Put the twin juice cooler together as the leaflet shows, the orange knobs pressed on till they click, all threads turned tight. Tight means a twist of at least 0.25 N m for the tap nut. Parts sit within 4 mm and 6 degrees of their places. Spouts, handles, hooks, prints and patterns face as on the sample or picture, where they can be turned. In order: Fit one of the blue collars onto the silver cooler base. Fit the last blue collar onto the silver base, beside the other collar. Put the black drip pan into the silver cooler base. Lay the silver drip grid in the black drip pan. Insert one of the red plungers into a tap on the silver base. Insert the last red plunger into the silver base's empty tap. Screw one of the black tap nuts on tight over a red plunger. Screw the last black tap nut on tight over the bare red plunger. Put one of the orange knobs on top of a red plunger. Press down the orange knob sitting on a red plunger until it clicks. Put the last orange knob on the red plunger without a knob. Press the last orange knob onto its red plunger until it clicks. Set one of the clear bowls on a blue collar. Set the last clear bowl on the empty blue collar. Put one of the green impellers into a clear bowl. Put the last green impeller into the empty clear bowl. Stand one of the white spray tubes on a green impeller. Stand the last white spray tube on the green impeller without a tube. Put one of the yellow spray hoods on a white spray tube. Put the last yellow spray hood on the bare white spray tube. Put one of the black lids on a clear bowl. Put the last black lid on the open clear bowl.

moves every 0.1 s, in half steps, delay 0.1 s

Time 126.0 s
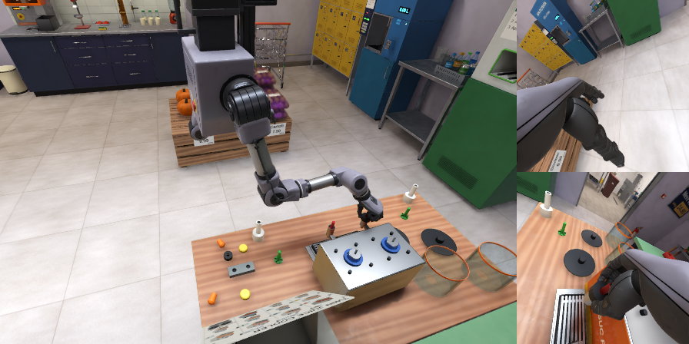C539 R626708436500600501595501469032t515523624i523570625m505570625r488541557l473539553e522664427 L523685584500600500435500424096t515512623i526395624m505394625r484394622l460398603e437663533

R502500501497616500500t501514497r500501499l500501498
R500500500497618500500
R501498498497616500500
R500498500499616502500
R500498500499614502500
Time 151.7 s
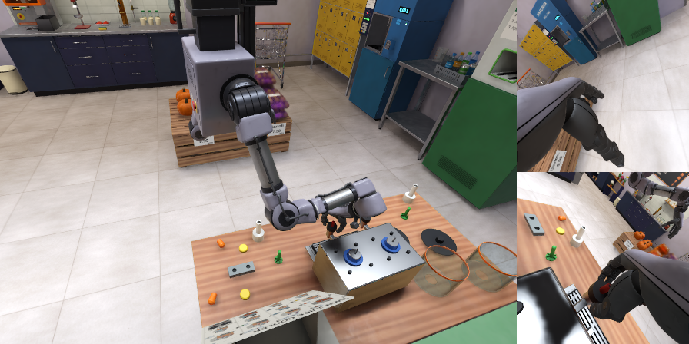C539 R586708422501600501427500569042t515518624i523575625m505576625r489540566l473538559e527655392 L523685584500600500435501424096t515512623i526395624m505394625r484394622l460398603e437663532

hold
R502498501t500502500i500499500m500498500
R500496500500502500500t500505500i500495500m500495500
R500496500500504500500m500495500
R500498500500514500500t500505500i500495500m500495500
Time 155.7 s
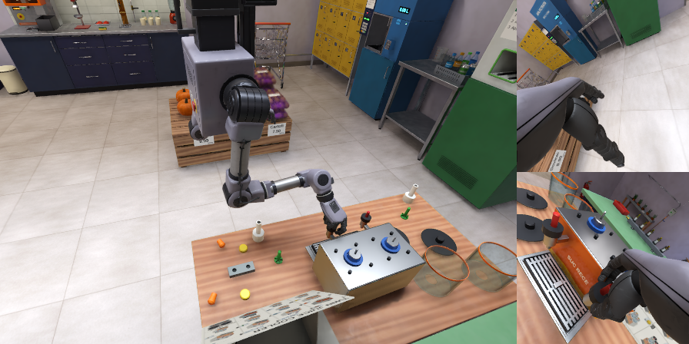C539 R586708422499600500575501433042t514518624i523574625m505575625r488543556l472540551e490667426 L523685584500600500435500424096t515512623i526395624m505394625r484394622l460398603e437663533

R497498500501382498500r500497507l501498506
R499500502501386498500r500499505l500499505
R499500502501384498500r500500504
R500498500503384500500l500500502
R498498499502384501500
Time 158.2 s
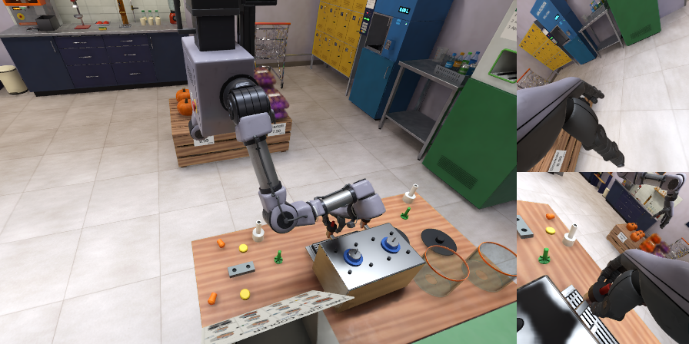C539 R586708422499600499446501584036t515520625i523571625m505571626r489540566l473537559e526655389 L523685584500600500435500424096t515512623i526395624m505394625r484394622l460398603e437663533

R500500500501616498500t501516497i500494499m500492498r500500497l500500497
R500500503500618497500i499493498m500491497
R500500503500616497500r500500497l500500498
R502500501501616496500r500500497l500500498
R502500501501618496500l500500498
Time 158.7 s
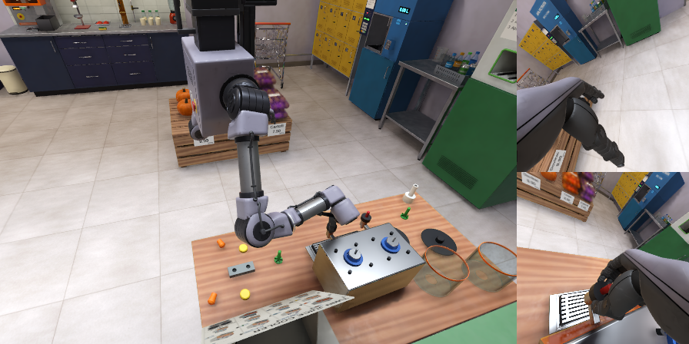C539 R585708422498600499544502590033t515523624i523571625m505571625r489540562l473538556e506647370 L523685584500600500435500424096t515512623i526395624m505394625r484394622l460398603e437663533

R502500501500616497500r500500497l500500498
R503500500500616497500
R503500500498614499500r500501497l500501498
R503500500498614499500
R501500498496616499500
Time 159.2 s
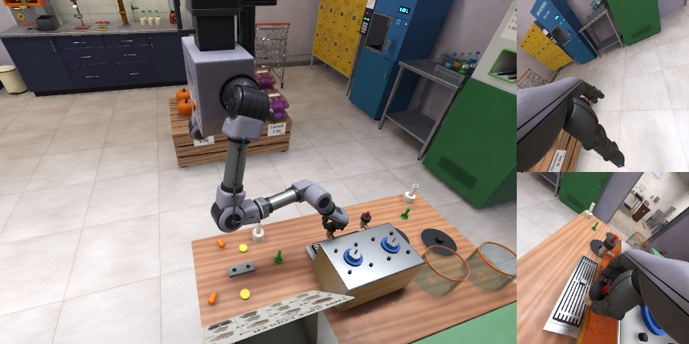C539 R586708423499600501600501508033t515523624i523571625m505571625r488541558l473538553e485660394 L523685584500600500435500424096t515512623i526395624m505394625r484394622l460398603e437663533

R501500498496618499500r500501499l500501499
R501500498497616500500
R501500498497616500500
R501500498497614500500r500501499l500501499
R500500497497616500500
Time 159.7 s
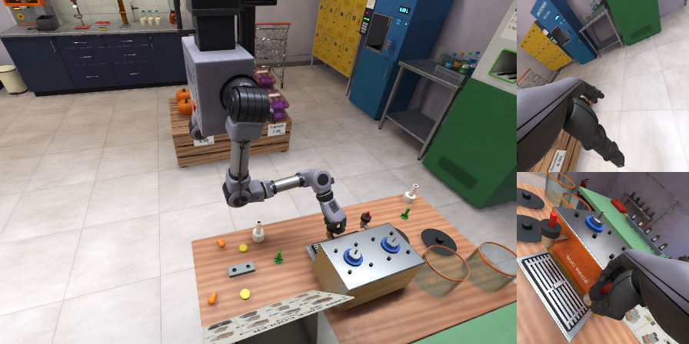C539 R586708423500600500556501417033t515523624i523571625m505570625r488542556l472539552e490666427 L523685584500600500435500424096t515512623i526395624m505394625r484394622l460398603e437663532

R500500497497614500500
R500500497499606502500
R500498497499568502500
R498498499499528502500
hold
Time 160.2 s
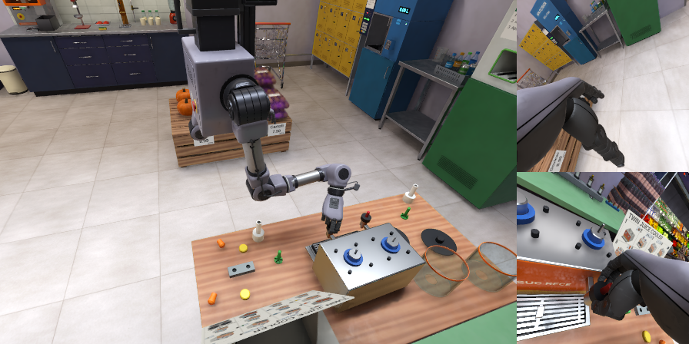C539 R586708422500600500478500402033t515523624i523571625m505570625r488543556l472540551e511666435 L523685584500600500435500424096t515512623i526395624m505394625r484394622l460398603e437663533

hold
R498498499500498500500t501510498i500495500m500494499
R498500499500496500500t500504500i500498500m500498500
R498500499500494500500t500499500i500501500m500501500
R498500499500486500500
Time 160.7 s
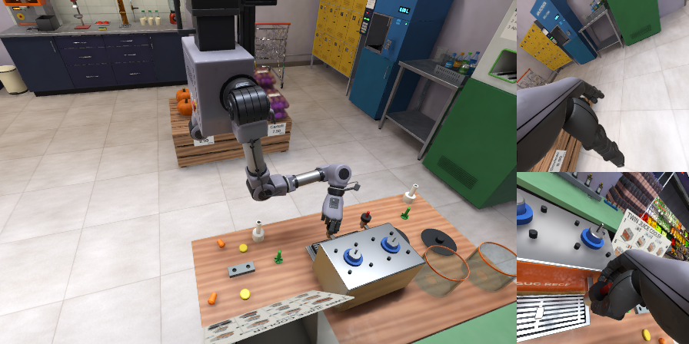C539 R586708422500600499479499402034t515522625i523571625m505571626r488543556l472540551e512666435 L523685584500600500435500424096t515512623i526395624m505394625r484394622l460398603e437663533

R500500500500450500500i500501500
R499500502502410501500t499500500i500501500m500501500
R497502500502388501500t499497500i500503500m500503500
R497500500500382500500
R500498500500386497500r500500501
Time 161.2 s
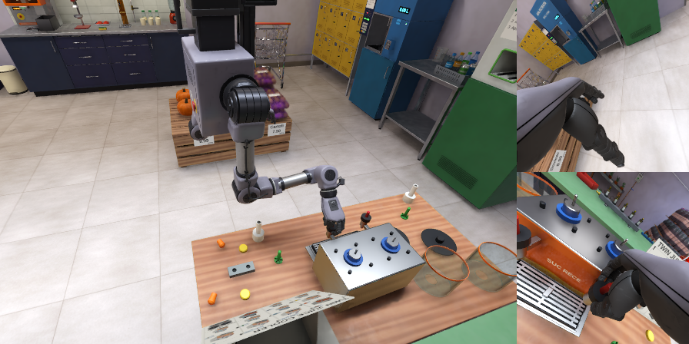C539 R586708422498600500541501409039t515519625i523573625m505573626r488543556l472540551e498667432 L523685584500600500435500424096t515512623i526395624m505394625r484394622l460398603e437663533

R502498501501382498500t500499500m500501500r500498505l500499504
R500500500501384498500m500501500r500499505
R500498500501382498500i500501500r500499505l500499504
R499498502501382498500r500499505l500499504
R499498502503384500500r500499505l500499504
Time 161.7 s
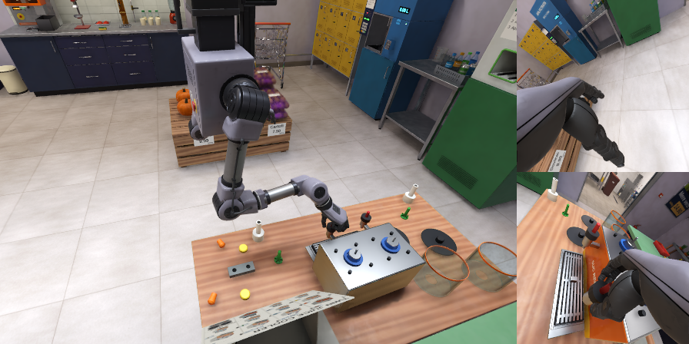C539 R586708422499600498600501490042t514518625i523575625m505576626r488541561l473539555e483664409 L523685584500600500435500424096t515512623i526395624m505394625r484394622l460398603e437663533

R499498502503384500500
R500498500504384501500l500499502
R500498500504384501500r500500501
R500498500503382503500
R500498500502384501500
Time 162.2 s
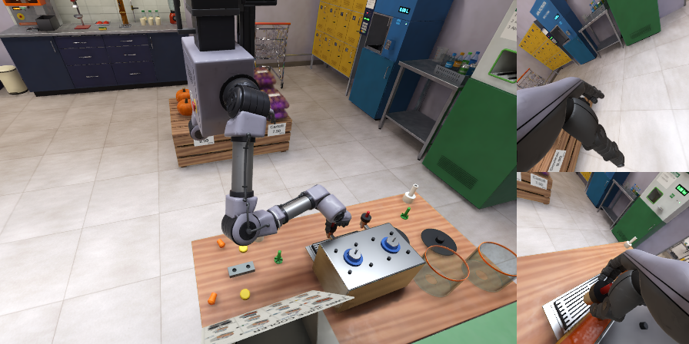C539 R586708422500600498559502581043t515518625i523575625m505576626r489540566l473537559e496650375 L523685583500600500435500424096t515512623i526395624m505394625r484394622l460398603e437663533

R500496500504386501500
R500496500503384503500
R501496498503382503500
R502498501503384503500
R502498501500390503500
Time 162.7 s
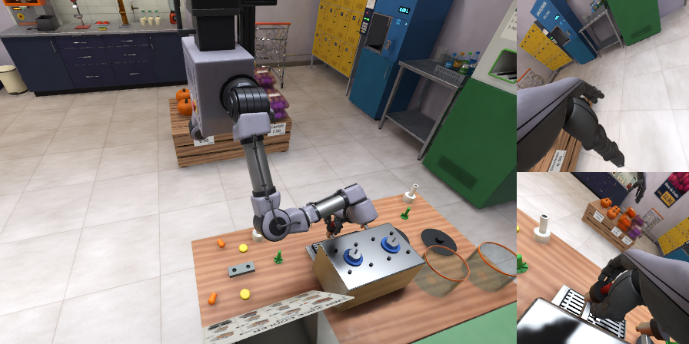C539 R586708422501600499461501592043t515518625i523575625m505576626r489540566l473537559e519651379 L523685584500600500435500424096t515512623i526395624m505394625r484394622l460398603e437663532

R500498503500430503500
R500498503500472503500
hold
hold
Rt500502500i500499501m500498500
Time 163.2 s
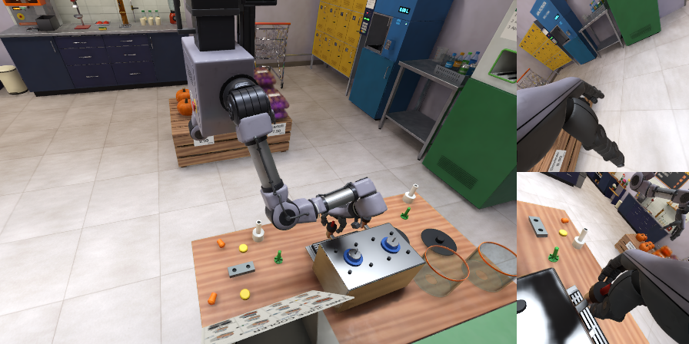C539 R586708422500600500427500568043t515518625i523575625m505576626r489540566l473537559e528656394 L523685583500600500435500424096t515512623i526395624m505394625r484394622l460398603e437663533

R502500501498502499500t500506500i500496501m500494500
R500500500498506499500i500495500
R499500502500514500500t500505500i499493500m500494500
R500500500500550500500t501500500i499493500m500499500
R500500500500590500500t501504499i500498499m500498499
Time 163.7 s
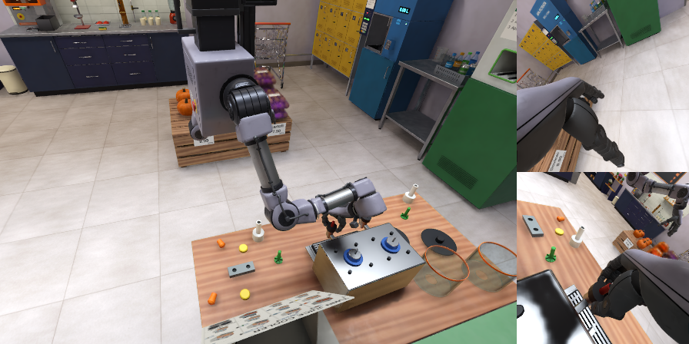C539 R586708422500600499433500574035t514521625i523571626m505570626r489540566l473537559e527656393 L523685584500600500435500424096t515512623i526395624m505394625r484394622l460398603e437663533

R498500499500612500500t501510498i500497498m500496498r500500498l500500499
R498500499501614498500t502516497i500494498m500493498r500500497l500500497
R499500502501616498500t502516497i499492499m500493498
R499500502501616498500i499492499r500500497
R499500502503616497500t503514497m500492498r500500497l500500498
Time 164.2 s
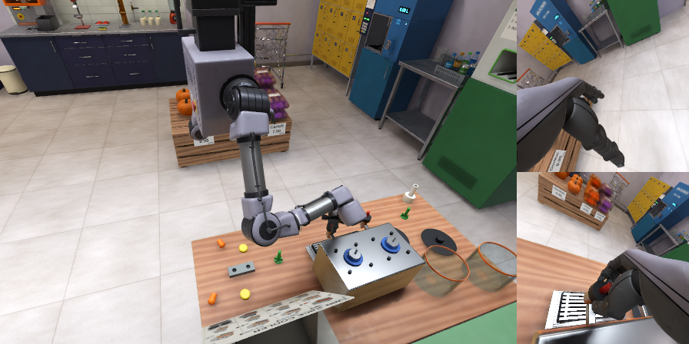C539 R586708422499600498525502597033t514523624i523571626m505570625r489540563l473537557e510647372 L523685583500600500435500424096t515512623i526395624m505394625r484394622l460398603e437663533

R500500503501614496500l500500498
R500500503500614497500r500500497l500500498
R500500503500616497500l500500498
R500500503498616499500
R500500503498618499500r500501497l500501498
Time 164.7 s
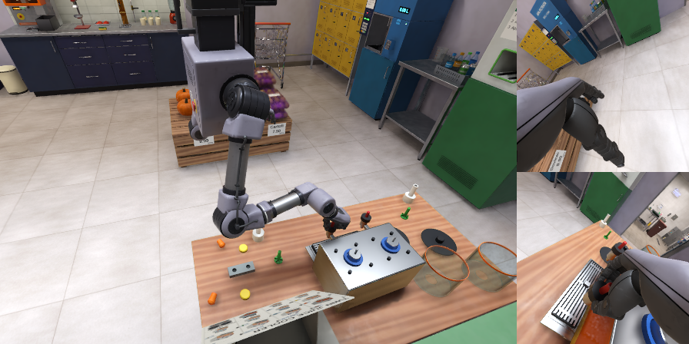C539 R586708422499600500596501529032t514522624i523571626m505570626r489540559l473537554e488656386 L523685583500600500435500424096t515512623i526395624m505394625r484394622l460398603e437663533

R502500501498618499500
R502500501497616500500
R502500501497616500500r500501499l500501499
R503500503497618500500
R502500501497616500500
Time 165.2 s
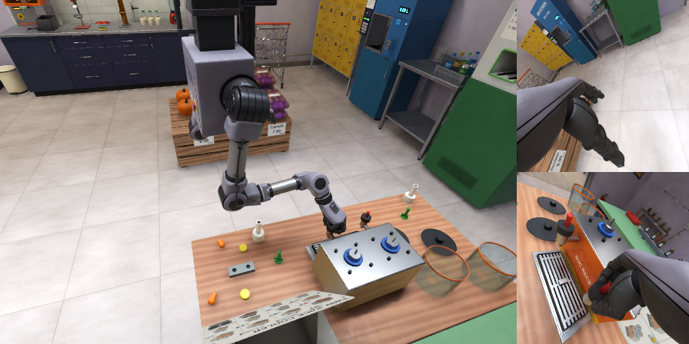C539 R586708422500600501572501431032t514522624i523570626m505569626r488542556l473539552e486666422 L523685584500600500435500424096t515512623i526395624m505394625r484394622l460398603e437663532

R502500501497614500500
R503500500497618500500m500494497r500501500l500501499
R503498500497610500500
R503498500499572502500
R503498500499528502500
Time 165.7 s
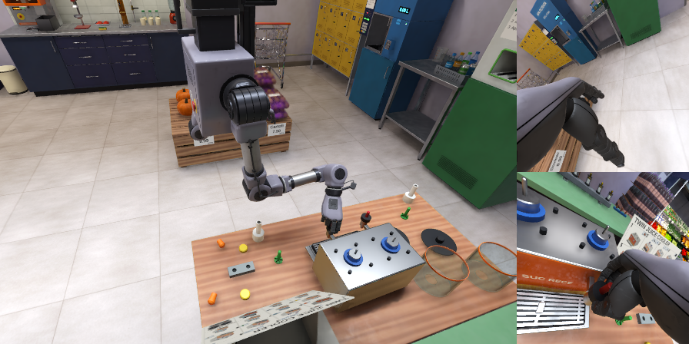C539 R586708422500600500483500401033t514522624i523570626m505570625r488543556l472540551e508666434 L523685584500600500435500424096t515512623i526395624m505394625r484394622l460398603e437663533

hold
hold
Rt502510498i500495499m500496499
R501498498500498500500t501503500i500498500m500498500
R501498498500496500500t500499500i500501500m500501500
R501498498500488500500
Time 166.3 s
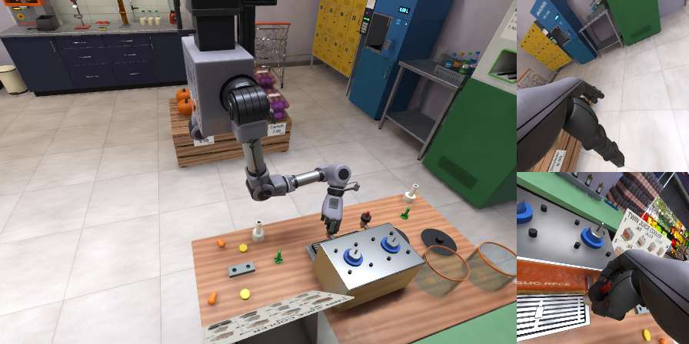C539 R586708422500600500479500402034t514521625i523571626m505570625r488543556l472540551e511666435 L523685584500600500435500424096t515512623i526395624m505394625r484394622l460398603e437663533

R502500501500450500500i500501500
R502500501500410500500t500499500i500501500m500501500
R499502502500388500500t500497500i500503500m500503500
R499500502500386500500t500496500i500504500m500505500
R499500502500382500500
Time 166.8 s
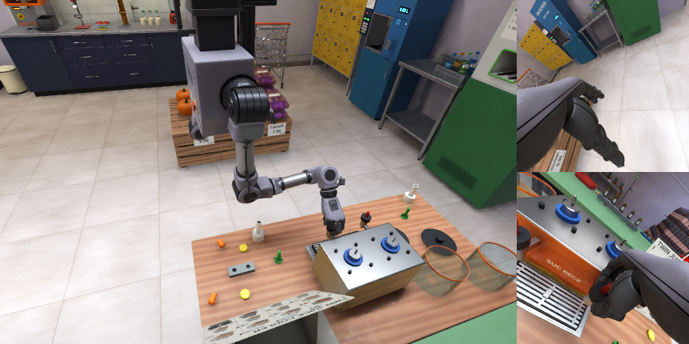C539 R586708423499600500542500409039t514519625i523573626m505573625r488543556l472540551e498667432 L523685584500600500435500424096t515512623i526395624m505394625r484394622l460398603e437663533

R497500500501386498500t501499500m500502500r500498504l500499504
R498500499501386498500t501501500r500499505l501498505
R498498499501382498500m500499500r500499505l501498506
R500498500503384500500r500499506l500499505
R499500502503386500500
